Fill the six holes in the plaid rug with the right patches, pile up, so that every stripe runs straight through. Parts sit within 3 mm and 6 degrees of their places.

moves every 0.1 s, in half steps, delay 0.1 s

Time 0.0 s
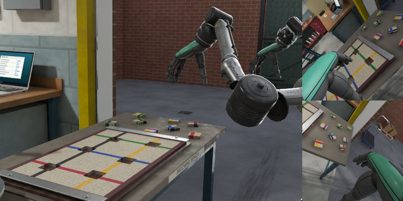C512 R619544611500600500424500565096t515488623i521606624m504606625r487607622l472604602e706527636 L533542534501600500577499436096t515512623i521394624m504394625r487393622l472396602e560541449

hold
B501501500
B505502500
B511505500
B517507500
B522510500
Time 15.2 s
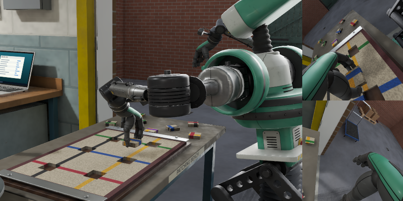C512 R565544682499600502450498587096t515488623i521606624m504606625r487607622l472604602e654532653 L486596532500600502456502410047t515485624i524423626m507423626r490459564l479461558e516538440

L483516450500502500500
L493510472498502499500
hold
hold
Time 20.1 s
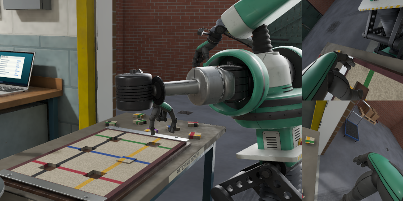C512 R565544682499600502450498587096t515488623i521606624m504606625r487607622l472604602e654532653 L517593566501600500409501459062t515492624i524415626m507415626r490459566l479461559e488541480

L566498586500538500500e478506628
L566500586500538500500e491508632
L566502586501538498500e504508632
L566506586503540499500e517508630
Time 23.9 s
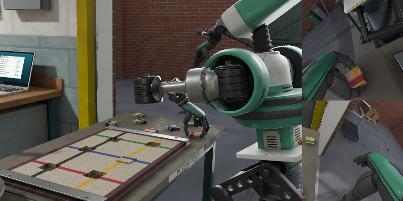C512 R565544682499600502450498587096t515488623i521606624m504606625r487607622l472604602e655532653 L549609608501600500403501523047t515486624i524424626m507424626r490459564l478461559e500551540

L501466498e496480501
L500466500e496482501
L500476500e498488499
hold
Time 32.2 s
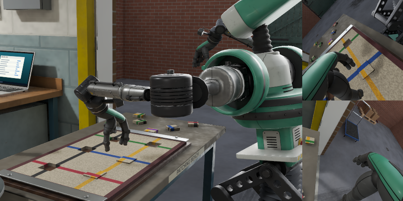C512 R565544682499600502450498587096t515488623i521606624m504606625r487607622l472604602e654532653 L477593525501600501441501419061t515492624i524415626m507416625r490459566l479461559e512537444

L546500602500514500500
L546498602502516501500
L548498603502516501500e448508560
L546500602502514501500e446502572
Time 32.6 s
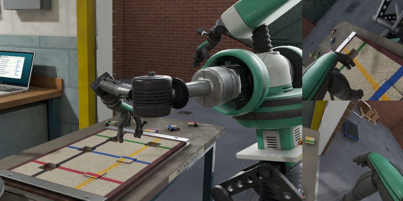C512 R565544682499600502450498587096t515488623i521606624m504606625r487607622l472604602e654532653 L487593546501600501433501426061t515492624i524415626m507415625r490459566l479461559e501540455

L546498602500514500500e450504578
L544500599500516500500e453508581
L546498602503516499500e458504592
L546502600502514501500
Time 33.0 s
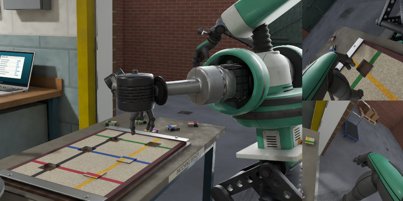C512 R565545682500600502450498587096t515488623i521606624m504606625r487607622l472604602e654532653 L496594567502600500425501434061t515492624i524415626m507415625r490459566l479461559e491541473

L545496604502514501500
L546500600502516501500
L546498602502516501500e485502607
L546500602500516500500e494498610
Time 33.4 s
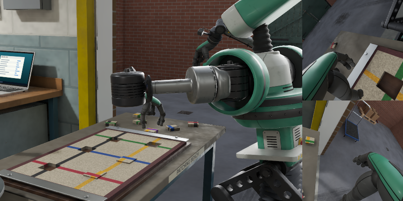C512 R565544682499600502450498587096t515488623i521606624m504606625r487607622l472604602e655532653 L506593589501600501418502443061t515492624i524415626m507415625r490459566l479461559e486542495

L546500602500514500500e503500615
L548498601502514501500e513504610
L546502600502514501500e522506611
L544508599502516501500e532508610
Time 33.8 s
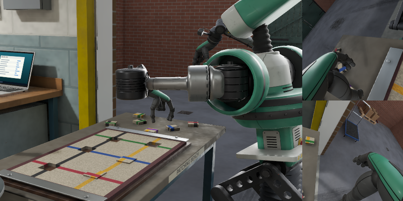C512 R565544682499600502450498587096t515488623i521606624m504606625r487607622l472604602e654532653 L516593610502600500412501452061t515492624i524415626m507415625r490459566l479461559e489542519

L543518599502516501500e543512610
L541526592502514501500e550516601
L536532580502512501500e554518590
L528532562502508501500e550516570
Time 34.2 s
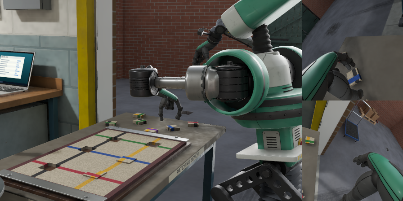C512 R565544682499600502450498587096t515488623i521606624m504606625r487607622l472604602e654532653 L524599629502600500408501462061t515492624i524415626m507415625r490459566l479461559e499545541

L520524547503506499500e542512550
L509514524
hold
L498500499
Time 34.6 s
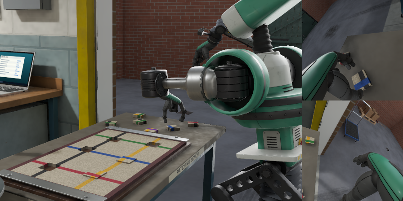C512 R565544682499600502450498587096t515488623i521606624m504606625r487607622l472604602e654532653 L527602636502600500407502464061t515492624i524415626m507415625r490459566l479461559e505547548

hold
L501500498
L500510500
L498522499
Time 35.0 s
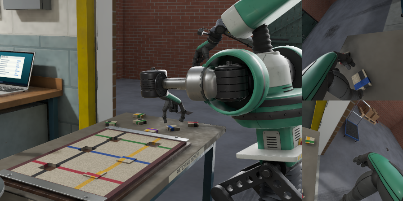C512 R565544682499600502450498587096t515488623i521606624m504606625r487607622l472604602e654532653 L527603636502600501407502464061t515492624i524415626m507415625r490459566l479461559e505547548

L498528499500498500500
L500526500
L500524500
L501520498
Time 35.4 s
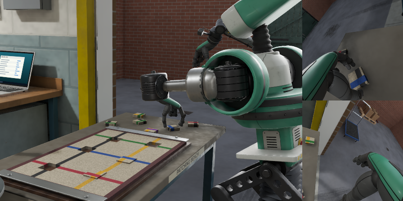C512 R565544682499600502450498587096t515488623i521606624m504606625r487607622l472604602e654532653 L527608636502600501407502463061t515492624i524415626m507415625r490459566l479461559e506550548

L500516500
L500512500
hold
hold
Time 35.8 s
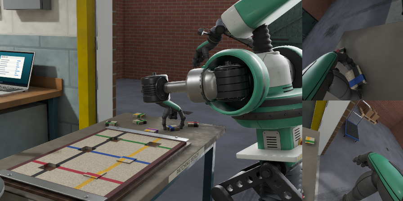C512 R565544682499600502450498587096t515488623i521606624m504606625r487607622l472604602e654532653 L527610636502600501407502463062t515492624i524415626m507415625r490459566l479461559e506551548

hold
L500502500t500497500i500502500m500503500
L501500498t500495500i500504500m500505500
L501498498t500495500i500504500m500505500
Lt500495500i500505500m500505500
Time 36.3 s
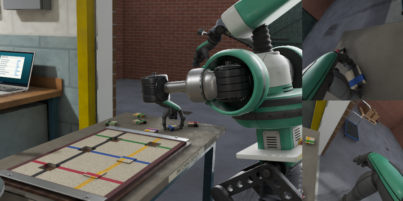C512 R565544682499600502450498587096t515488623i521606624m504606625r487607622l472604602e654532653 L527610636502600501407502463055t515489624i524418626m507420625r490459566l479461559e506551548

Lt500495500i500505500
Lt500499500i500501500m500501500
Lt500499500i500500499m500501500r500500499l500500499
L500500500t500499500
Li500501500
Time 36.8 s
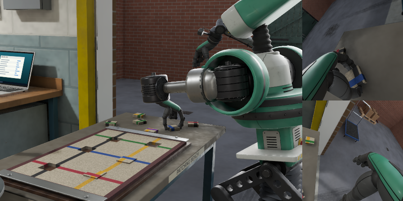C512 R565544682499600502450498587096t515488623i521606624m504606625r487607622l472604602e654532653 L527610636502600501407502463049t515486624i524422625m507423625r490459565l479461559e506551548

Lr500500499
L500496500
L500490500t500498500m500501500
L500482500
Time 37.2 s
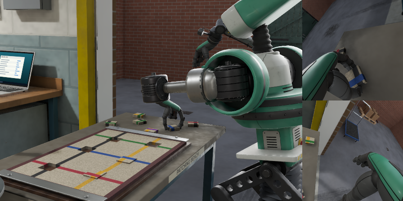C512 R565544682499600502450498587096t515488623i521606624m504606625r487607622l472604602e654532653 L527610636502600501407502463048t515486624i524422625m507423625r490459564l478461558e506551548

L501474498
L501466498m500502500
L500464500
L500476500i500501500
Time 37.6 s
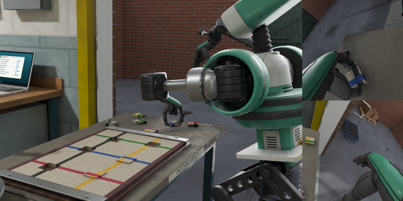C512 R565544682499600502450498587096t515488623i521606624m504606625r487607622l472604602e654532653 L527603636502600501407502463048t516485624i524422625m507423625r490459564l478461558e505548548

hold
hold
hold
L487490487500496500500e484486484
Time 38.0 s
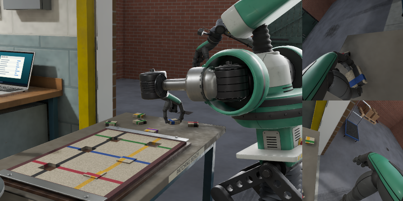C512 R565544682499600502450498587096t515488623i521606624m504606625r487607622l472604602e654532653 L527602636502600501407502463047t516485624i524423625m507424625r490459564l478461558e505548548

L474480472500494500500
L458468454500490500500
L448464440500486500500
L437466430500484500500
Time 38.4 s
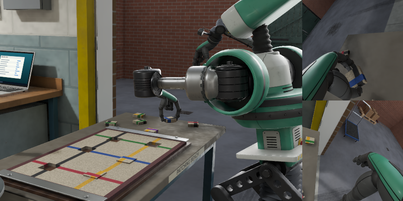C512 R565544682499600502450498587096t515488623i521606624m504606625r487607622l472604602e654532653 L519597627502600501410502457047t516485624i524423625m507424625r490459564l478461558e497545537

L431476424498482499500e456484411
L428486421498482499500e463486409
L426494420500482500500e471492406
L426498418500482500500e478498408
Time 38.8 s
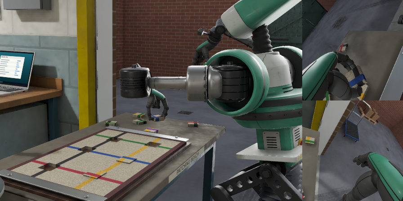C512 R565544682499600502450498587096t515488623i521606624m504606625r487607622l472604602e654532653 L504593611501600502416502445047t516485624i524423625m507424625r490459564l478461558e488542518

L426500418498480499500e485498413
L426500418498480499500e492498419
L426500420498482499500e497498421
L426498420500482500500e500498424
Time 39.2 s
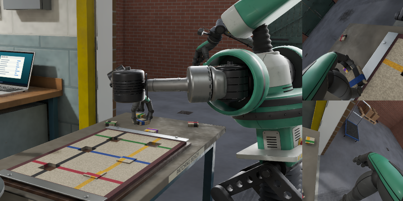C512 R565544682499600502450498587096t515488623i521606624m504606625r487607622l472604602e655532653 L489593594501600502425502434047t516485624i524423625m507424625r490459564l478461558e486542500

L426500418500482500500e503498427
L424500417498480499500e509498431
L426500418498480499500e510498438
L426498420500482500500e513496443
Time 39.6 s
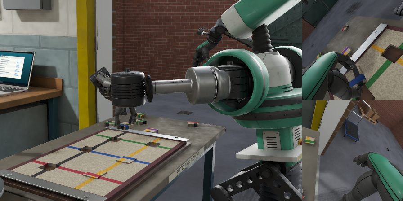C512 R565544682499600502450498587096t515488623i521606624m504606625r487607622l472604602e654532653 L473593577502600502435502424047t516485624i524423625m507424625r490459564l478461558e487541485

L426500420499482502500
L426506420497482501500
L428516421498482499500
L432520426500482500500
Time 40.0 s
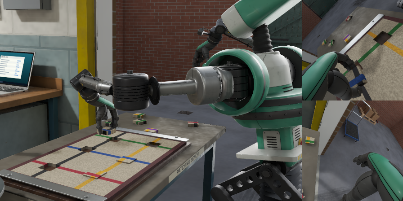C512 R565544682499600502450498587096t515488623i521606624m504606625r487607622l472604602e655532653 L458595560501600501445502416047t516485624i524423625m507424625r490459564l478461558e490542475

L440522433500484500500
L453522446500488500500
L465518461500490500500
L482508479
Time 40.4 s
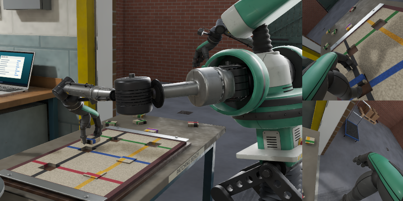C512 R565544682499600502450498587096t515488623i521606624m504606625r487607622l472604602e655532653 L447599548501600502454502411047t516485624i524423625m507424625r490459564l478461558e492543472

L494502494
hold
hold
hold
hold
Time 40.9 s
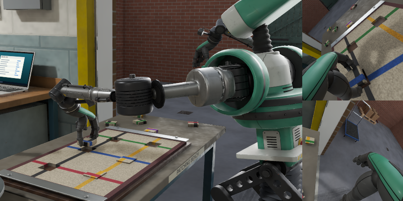C512 R565544682499600502450498587096t515488623i521606624m504606625r487607622l472604602e655532653 L446599547501600502455502411047t516485624i524423625m507424625r490459564l478461558e492543471

L499508502
L499516502e499496502
L500520500500498500500
L500518500
L500516500
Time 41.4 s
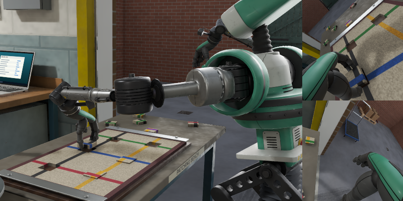C512 R565544682499600502450498587096t515488623i521606624m504606625r487607622l472604602e654532653 L446603548501600502455502411047t516485624i524423625m507424625r490459564l478461558e491543472

L500510500
L500504500
hold
Lt499498500
hold
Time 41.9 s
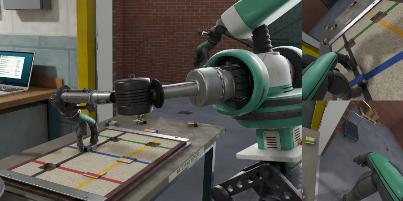C512 R565544682499600502450498587096t515488623i521606624m504606625r487607622l472604602e654532653 L446605548501600502455502411047t515486624i524423625m507424625r490459564l478461558e491544472

Lm500501500
L501500498t500499500m500501500
Lt500501500i500499500m500499500
Lt500502500i500498500m500498500
Lt500503500i500497500m500498500
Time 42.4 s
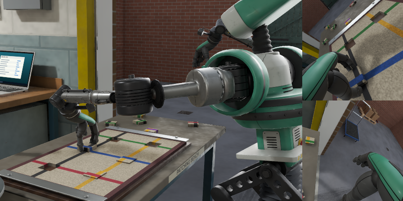C512 R565544682499600502450498587096t515488623i521606624m504606625r487607622l472604602e654532653 L446605548501600502455502411049t515486624i524422625m507422626r490459564l478461558e491544472

Lt500504500i500497500m500497500
Lt500507500i500494500m500493500
Lt500507500r500500501l500500501
Lt500506500
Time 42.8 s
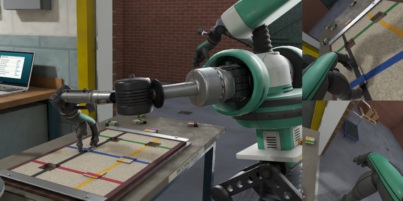C512 R565544682499600502450498587096t515488623i521606624m504606625r487607622l472604602e654532653 L446605548501600502455502411061t515492624i524416625m507416626r490460565l478461559e491544472

Lr500500501
hold
Lr500500501
hold
Lt500499500
hold
L500494500
L500488500t500498500
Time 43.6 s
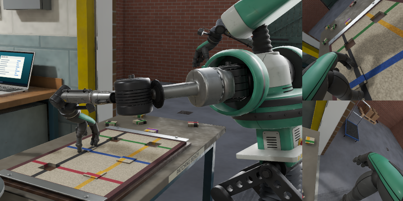C512 R565544682499600502450498587096t515488623i521606624m504606625r487607622l472604602e654532653 L446605548501600502455502411065t515495624i524415625m507415626r490460566l478461559e491544472

L500478500t500497500
L500474500
L500482500
hold
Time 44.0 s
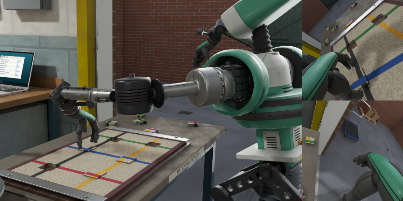C512 R565544682499600502450498587096t515488623i521606624m504606625r487607622l472604602e654532653 L446600548501600502455502411062t515492624i524415625m507415626r490460566l478461559e491543472

hold
L514490513
L532482530500498500500
L549474548499494502500
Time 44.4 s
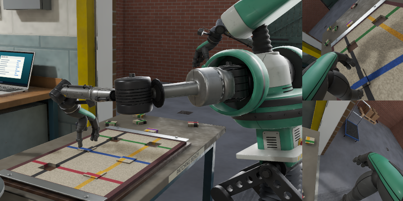C512 R565544682499600502450498587096t515488623i521606624m504606625r487607622l472604602e654532653 L448599549501600502455502410062t515492624i524415625m507415626r490460566l478461559e492542471

L560472560500492500500
L571474571500492500500
L579482578500492500500e493490515
L582490583500492500500e490488522
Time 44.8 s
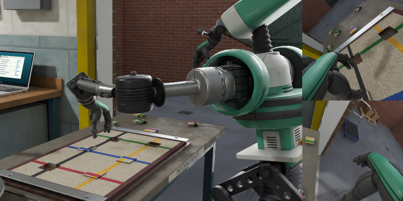C512 R565544682499600502450498587096t515488623i521606624m504606625r487607622l472604602e654532653 L461594563501600501460501408062t515492624i524415625m507415626r490460566l478461559e491541472

L582496583500492500500
L582498581502492501500
L584500581503490499500
L582500583501490498500
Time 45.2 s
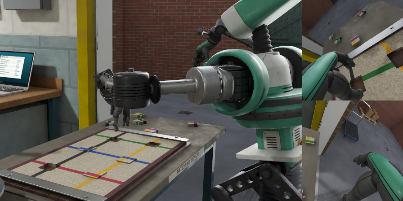C512 R565544682499600502450498587096t515488623i521606624m504606625r487607622l472604602e654532653 L478593580500600501466501406062t515492624i524415625m507415626r490460566l478461559e489540479

L582500583500492500500e486492561
L582498583502492501500e488488568
L584496583502490501500e490488573
L582500581500490500500e493492578
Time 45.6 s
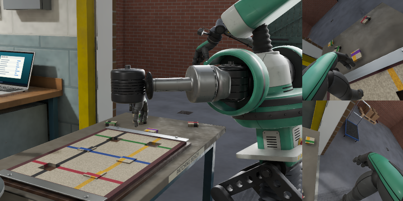C512 R565544682499600502450498587096t515488623i521606624m504606625r487607622l472604602e654532653 L495593597500600501472501404062t515492624i524415625m507415626r490460566l478461559e486539493

L582498581502490501500e498490582
L582500583502492501500e504492588
L582498583502492501500e510490594
L582500581501490498500e518492597
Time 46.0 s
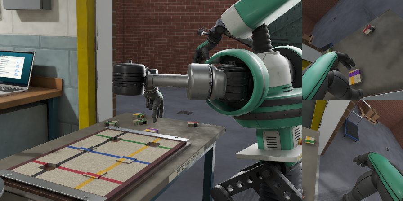C512 R565544682499600502450498587096t515488623i521606624m504606625r487607622l472604602e654532653 L512593614500600501478501402062t515492624i524415625m507415626r490460566l478461559e487536512

L582500581501490498500e524494597
L582498583502490501500e532496598
L582502581502490501500e541500598
L582506581502492501500e549502593
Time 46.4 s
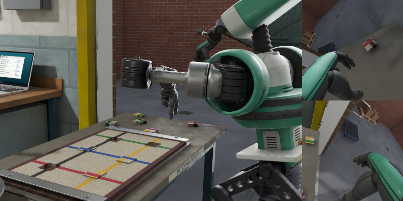C512 R565544682499600502450498587096t515488623i521606624m504606625r487607622l472604602e654532653 L530593632500600501485501401062t515492624i524415625m507415626r490460566l478461559e494536533

L579516579502492501500e556508591
L574526574502492501500e560514584
L565536564500492500500e559522570
L550532553501494498500
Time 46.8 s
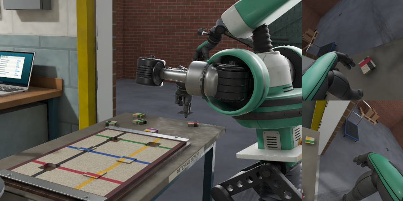C512 R565544682499600502450498587096t515488623i521606624m504606625r487607622l472604602e654532653 L546598648500600501490501401062t515492624i524415625m507415626r490460566l478461559e506538550

L536526537503496499500
L519514519502496501500e520520517
hold
hold
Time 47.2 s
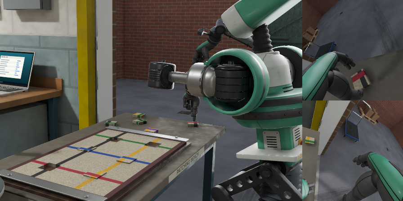C512 R565544682499600502450498587096t515488623i521606624m504606625r487607622l472604602e654532653 L553602654500600502493502400062t515492624i524415625m507415626r490460566l478461559e512542555

hold
L498510499
L497522501e501524498
L496528501e503532499
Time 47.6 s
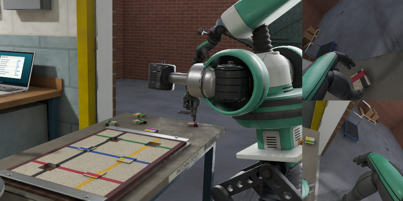C512 R565544682499600502450498587096t515488623i521606624m504606625r487607622l472604602e654532653 L552603654500600502493502400062t515492624i524415625m507415626r490460566l478461559e512544555

L496526501e503532497
L497522501e503526497
L500520500e503526499
L500516500e503524497
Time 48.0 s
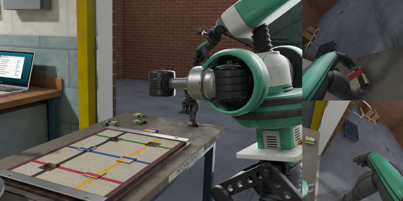C512 R565544682499600502450498587096t515488623i521606624m504606625r487607622l472604602e654532653 L552609654500600502493502400062t515492624i524415625m507415626r490460566l478461559e512550555

L500512500e501520496
hold
hold
hold
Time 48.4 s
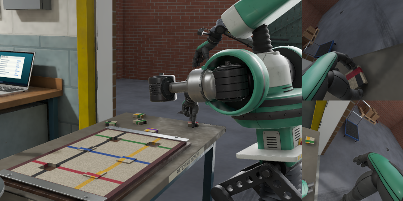C512 R565544682499600502450498587096t515488623i521606624m504606625r487607622l472604602e654532653 L552611655500600502493502400061t515491624i524415625m507415626r490460566l478461559e513552554

hold
Lt500497500i500503500m500503500
L501500498t500495500i500505500m500505500
Li500505500m500505500
Lt500495500i500505500m500505500
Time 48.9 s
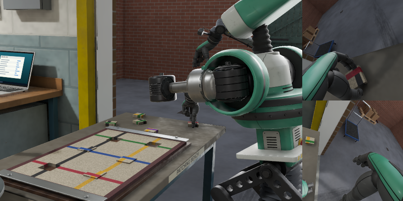C512 R565544682499600502450498587096t515488623i521606624m504606625r487607622l472604602e654532653 L552611654500600501493501400054t515488624i524420625m507419626r490460566l478461559e512552554

Lt500496500
L500500500t500496500
Lt500499500m500501500r500500499
Lt500499500i500501500m500502500l501500499
Lr500500498
Lt500498500
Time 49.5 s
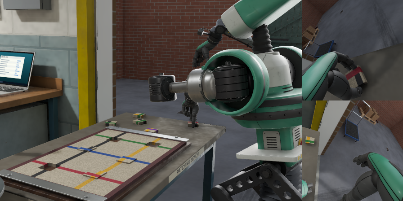C512 R565544682499600502450498587096t515488623i521606624m504606625r487607622l472604602e654532653 L552611654500600502493501400048t515486624i524423625m506423626r490460565l479461559e512552554

L500496500i500502500
L500490500
L500482500
L501474498
L500466500
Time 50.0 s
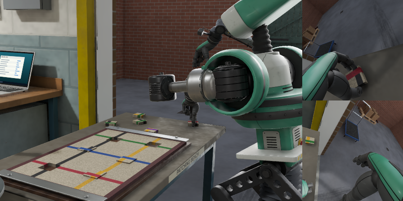C512 R565544682499600502450498587096t515488623i521606624m504606625r487607622l472604602e654532653 L552608654500600502493501400047t515486625i524424626m507424626r490460564l479461558e512551554

L500464500
L500476500
hold
hold
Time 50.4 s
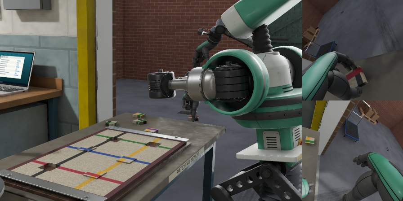C512 R565544682499600502450498587096t515488623i521606624m504606625r487607622l472604602e654532653 L552603654500600502493502400047t515486625i524424626m507424626r490460564l479461558e512549554

hold
L488490485
L475478468500502500500
L457468452500504500500
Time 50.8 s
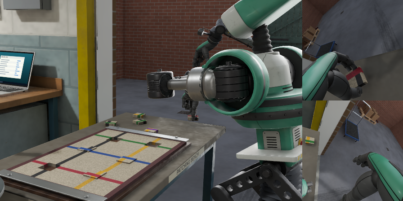C512 R565544682499600502450498587096t515488623i521606624m504606625r487607622l472604602e654532653 L549601652500600502493502400047t515486625i524424626m507424626r490460564l479461558e508548551

L447464438500504500500e445480439
L436466426500506500500e440480423
L431472417498506499500e441486412
L426484414498506499500e447494406
